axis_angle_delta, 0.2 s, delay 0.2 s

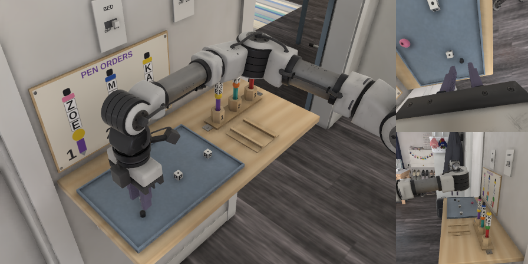R 602 401 64, 0 0 -100, -100 2 0, 29. Camera 170 684 670, 52 -56 -65, -73 -68 -1

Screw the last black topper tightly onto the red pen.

position: 0.0 0.0 -3.5; rotation: -0.54 0.60 -0.59 0.1
